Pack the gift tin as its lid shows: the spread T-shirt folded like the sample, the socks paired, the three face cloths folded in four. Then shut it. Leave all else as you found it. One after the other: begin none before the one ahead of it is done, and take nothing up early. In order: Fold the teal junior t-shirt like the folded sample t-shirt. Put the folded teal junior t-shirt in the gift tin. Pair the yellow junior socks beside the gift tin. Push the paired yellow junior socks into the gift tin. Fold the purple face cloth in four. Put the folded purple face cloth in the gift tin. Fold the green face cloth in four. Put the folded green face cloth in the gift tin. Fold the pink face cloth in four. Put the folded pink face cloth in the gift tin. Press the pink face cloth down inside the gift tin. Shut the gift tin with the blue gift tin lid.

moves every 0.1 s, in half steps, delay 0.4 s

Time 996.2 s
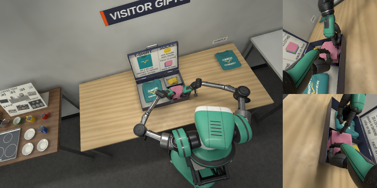C560 R551848429518598497403518516000t533578594i529610621m506540564r490537559l478537555e646800403 L508836420496600496433494426000t533422594i529391621m505460563r490463559l478463554e448798336

L500514500
L500514500
L500514500
L500514500
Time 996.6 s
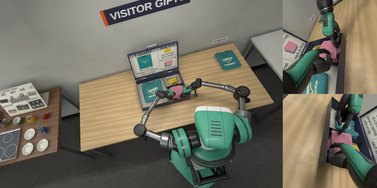C560 R551848429518598497403518516000t533578594i529610621m506540564r490537559l478537555e646800403 L508839421496600496433494426000t533422594i529391621m505460563r490463559l478463554e448799336

L500512500
L500512500
L500512500
L500512500
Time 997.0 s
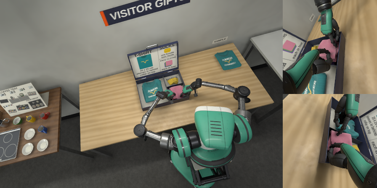C560 R551848429518598497403519516000t533578594i529610621m506540564r490537559l478537555e646800403 L508842420496600495433494426000t533422594i529391621m505460563r490463559l478463554e448800336

L500508500i500499500
L500506500
hold
hold
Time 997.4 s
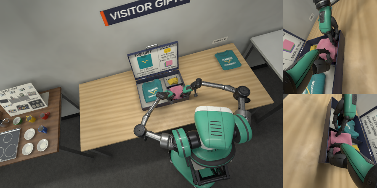C560 R551848429518598497403519516000t533578594i529610621m506540564r490537559l478537555e646800403 L508844420496600496433494426000t533422594i529391621m505460563r490463559l478463554e448801336

hold
L498500499
L497500500
L496500499
L493500499
L491498498
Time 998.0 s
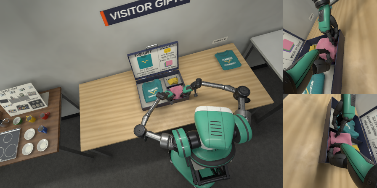C560 R551848429518598497403519516000t533578594i529610621m506540564r490537559l478537555e646800403 L508845420496600496433494426000t533422594i529390621m505460563r490463559l478463554e448801335

Ri500500501 L490498497i500501501
L490498497
L490500497
Ri499499500 L490500497i499503501
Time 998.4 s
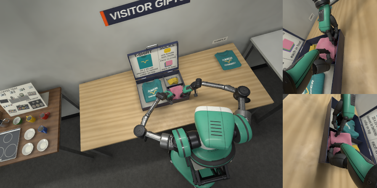C560 R551848429518598497403519516000t533578594i529610621m506540564r490537559l478537555e646800403 L507845420497600496433494426000t533422594i529389621m505460563r490463559l478463554e448801334

R500502500i499501499 L490500497
Ri499500499 L490498497
Ri499499500 L491498498
Ri499498500 L491500498
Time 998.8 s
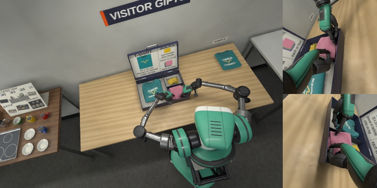C560 R551848429518598497403519516000t533578594i529610622m506540564r490537559l478537555e646800403 L505845419496600496433494426000t533422594i529389621m505460563r490463559l478463554e447801333

Ri499498501 L493500499i499501500
Ri499498501 L494500498
hold
Ri499498501 L498500499
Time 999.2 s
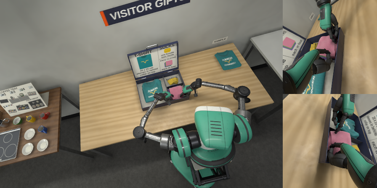C560 R551848429518598497403519516000t533578594i529611621m506540564r490537559l478537555e646800403 L503844419497600496433494426000t533422594i529390622m505460563r490463559l478463554e446800331

Li500501500
Ri499497501
hold
hold
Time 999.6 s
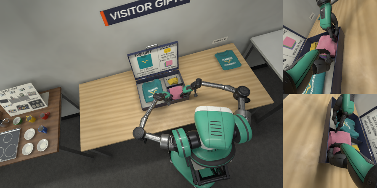C560 R551848429518598497403519516000t533578594i529610621m506540564r490537559l478537555e646800403 L502844418496600496433494426000t533422594i529391621m505460563r490463559l478463554e446800331

L500496500
L500490500
L500484500i500500501
L500482500i500499500
L500478500e500488503
L500476500
L500478500
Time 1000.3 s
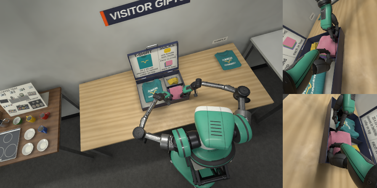C560 R550848429518598497403519516000t533578594i529610621m506540564r490537559l478537555e646800403 L502842418496600496433494426000t533422594i529391621m505460563r490463559l478463554e446800331

L500482500
L500486500
L500490500
L502494501
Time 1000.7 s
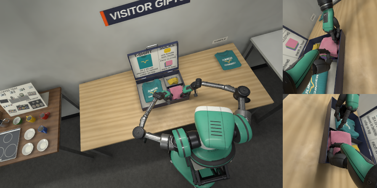C560 R551848429518598497403519516000t533578594i529610621m506540564r490537559l478537555e646800403 L502838418496600496433494426000t533422594i529390621m505460563r490463559l478463554e446798331

hold
hold
hold
R502496501i499499501 L497494500
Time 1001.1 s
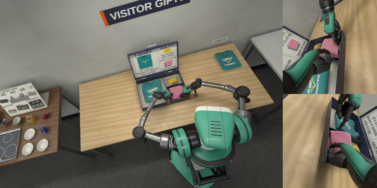C560 R551848429518598497403519516000t533578594i529610621m506540564r490537559l478537555e646800403 L502836418497600496433494426000t533422594i529390621m505460563r490463559l478463554e446798332

R502488501 L495488503
R500480500 L492482504500496500500
R500476500 L491480505500494500500
R500472500500500500500 L489476504502494501500
R500468500i500500499 L491476505500496500500
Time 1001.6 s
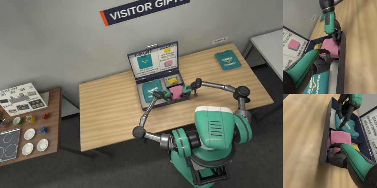C560 R551847429519598497403519516000t533578594i529610622m506540564r490537559l478537555e646800403 L501834419496600496433494426000t533422594i529390621m505460563r490463559l478463554e446797332

R500468500 L492478504500494500500
R500470500i501501499 L492482504500494500500
R501474498i501502500 L493486502500494500500
R501474498 L496492502500496500500
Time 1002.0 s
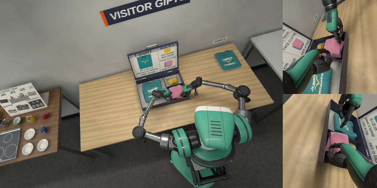C560 R551842429519598497403519516000t533578594i528608622m506540564r490537559l478537555e646798403 L499830420496600496436494423000t533422594i529390621m505460563r490463559l478463554e446796332

R503476503502502504500
R506478505502504507500 L500498500
R511480509502506507500e518490494
R514480512501506506500
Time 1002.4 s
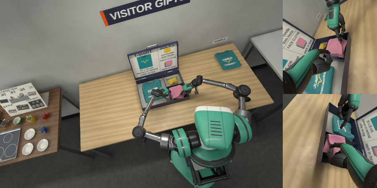C560 R551836429519598497403519516000t533578594i529610622m506540564r490537559l478537555e646796404 L498827420497600496439495421000t533422594i529390621m505460563r490463559l478463554e446795332

R518480515501506508500
R520482519501506508500
R523484522502506507500
R523486522502506507500
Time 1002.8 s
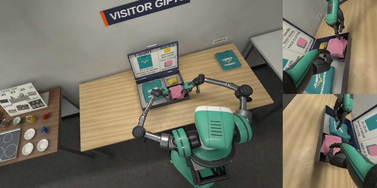C560 R553832431514599498403514520000t533578594i529610622m506540564r490537559l478537555e649794403 L498827420497600496439495421000t533422594i529390621m505460563r490463559l478463554e446795332

R523488519501504506500
R520490517501504506500
R514494514
R509496511502502501500
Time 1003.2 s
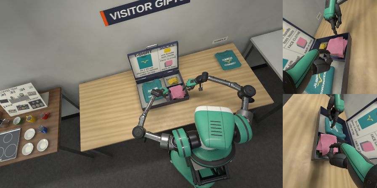C560 R557828435508600498403508524000t533578594i529610622m506540564r490537559l478537555e654794401 L498827420497600496439495421000t533422594i529390621m505460563r490463559l478463554e446795332

R506498505
hold
hold
Rt499505493
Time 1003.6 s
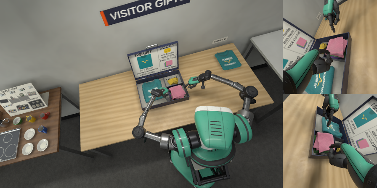C560 R560827439505600499404506526000t533578594i529610622m506540564r490537559l478537555e656795400 L498827420497600496439495421000t533422594i529390621m505460563r490463559l478463554e446795332

hold
hold
Rt500502498
hold
hold
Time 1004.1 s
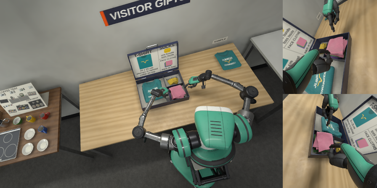C560 R560827439506600499404506527000t532580591i529610622m506540564r490537559l478537555e656795399 L498827420497600496439495421000t533422594i529390621m505460563r490463559l478463554e446795332

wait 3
R498500499500498500500
R497500495499494502500
R495500493499492502500
R494500492502490501500
R492502491502486501500
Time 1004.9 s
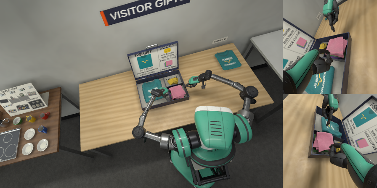C560 R560827439506600499404506526000t532583587i529610622m506540564r490537559l478537555e656795399 L498827420497600496439495421000t533422594i529390621m505460563r490463559l478463554e446795332

R491504489500484500500
R489508491500484500500
R489508491499486502500
R491510492499486502500
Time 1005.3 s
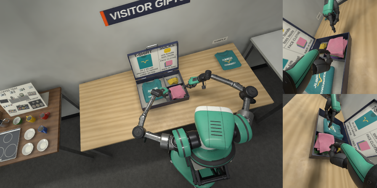C560 R559827437505600499402505519000t532583587i529610622m506540564r490537559l478537555e655795400 L498827420497600496439495421000t533422594i529390621m505460563r490463559l478463554e446795332

R491510492502486501500
R489512491502484501500
R489512491500484500500
R491514492500486500500
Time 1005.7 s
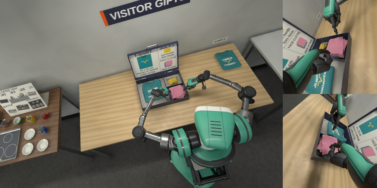C560 R557829435504600499400504508000t532583587i529610622m506540564r490537559l478537555e653797401 L498827420497600496439495421000t533422594i529390621m505460563r490463559l478463554e446795332

R491516495500486500500e492502504
R491522495500484500500
R491526495500486500500
R492528494500488500500
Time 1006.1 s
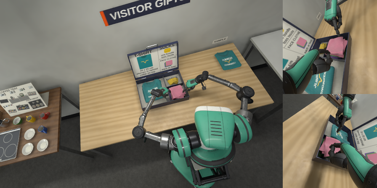C560 R554832434504600500400504497000t532583587i529610622m506540564r490537559l478537555e651799401 L498827420497600496439495421000t533422594i529390621m505460563r490463559l478463554e446795332

R494524495500490500500
R495520496500492500500
R497514497500494500500
hold
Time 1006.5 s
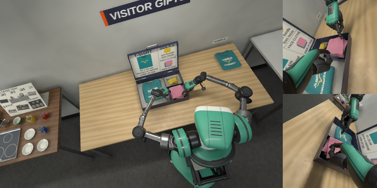C560 R553837433504600501401504486000t532583587i529610622m506540564r490537559l478537555e649801402 L498827420497600496439495421000t533422594i529390621m505460563r490463559l478463554e446795332

R500502500
hold
hold
R500500500 L503502500
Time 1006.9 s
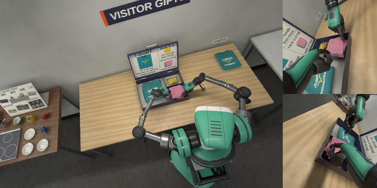C560 R552840432504600501402504482000t532583587i529610622m506540564r490537559l478537555e648802402 L498827420497600496439495421000t533422594i529390621m505460563r490463559l478463554e446795332

R500502500 L507502501
R500506500 L512504502500502500500
R500508500 L513504500500504500500
R500508500 L516506500500504500500
R501508498 L516508500500504500500
R501508498 L516510500500506500500
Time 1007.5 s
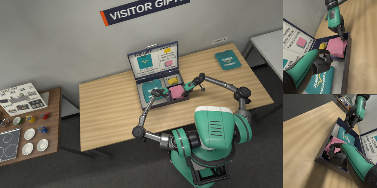C560 R552841432504600501402504482000t532583587i529610622m506540564r490537559l478537555e648803402 L499827421497600496439495421000t533422594i529390621m505460563r490463559l478463554e447796333

R500510500 L517508501500506500500
R500510500 L517508501501504498500
R500510500 L516510500501504498500
R500510500 L514510499500504500500
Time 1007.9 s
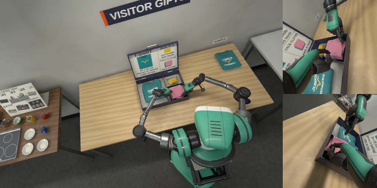C560 R552843432504600501402504482000t532583587i529610622m506540564r490537559l478537555e648803402 L502829421496600496437494423000t533422594i529390621m505460563r490463559l478463554e447796334

R500510500 L514510499500504500500
R500510500 L511512499
R500512500 L511514499e500496503
R500512500 L511514499
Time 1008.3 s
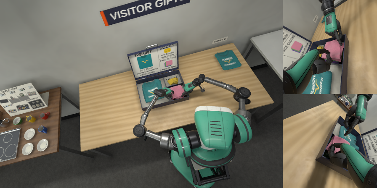C560 R552845432504600501402504482000t532583587i529610622m506540564r490537559l478537555e648804402 L505831421497600496434495425000t533422594i529390621m505460563r490463559l478463554e448797336

R501512498 L511512499
R501508498 L510510498
R501508498 L510510498
R500506500 L507508498
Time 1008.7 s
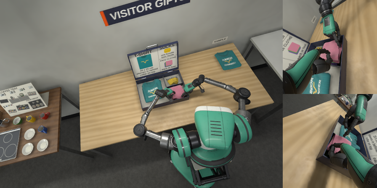C560 R552848432504600501402504482000t532583587i529610622m506540564r490537559l478537555e648806402 L508834421497600496433495426000t533422594i529390621m505460563r490463559l478463554e448797336

R500506500 L504506498
Re500494500
hold
Rt500500499
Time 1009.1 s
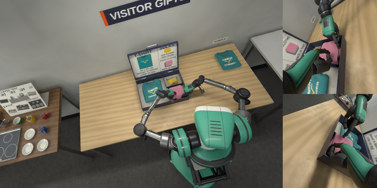C560 R552849432504600501402504482000t532583587i529610622m506540564r490537559l478537555e648807401 L510836421497600496433495426000t533422594i529390621m505460563r490463559l478463554e448798337

hold
hold
L502502501
L502504501
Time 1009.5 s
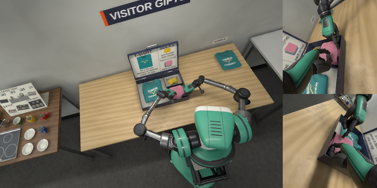C560 R552850432504600501402504482000t532583587i529610622m506540564r490537559l478537555e648806401 L510837420497600496433495426000t533422594i529390621m505460563r490463559l478463554e448798337

Rt500500501 L503508500
L501510498
L504512498
Rt500500498 L503514500
R500504500 L503514500
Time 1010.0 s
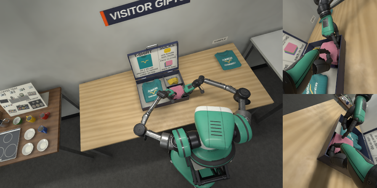C560 R552850432504600501402504482000t532583586i529610622m506541564r490537559l478537555e648806402 L510838421497600496433495426000t533422594i529390621m505460563r490463559l478463554e448798337

Rt500500499 L503514500
Rt500500501 L504514498
L504514498
L503514500
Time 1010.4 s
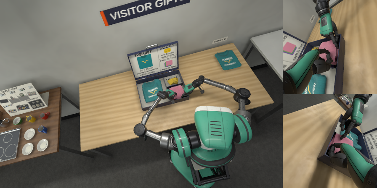C560 R552850432504600501402504482000t532583586i529610622m506541564r490537559l478537555e648806401 L511840420497600496433495426000t533422594i529390621m505460563r490463559l478463554e448799337

Rt499499498 L503514500
Rt499497501 L503512500
R502504501t500495502 L503510500
Rt500495503 L503508500
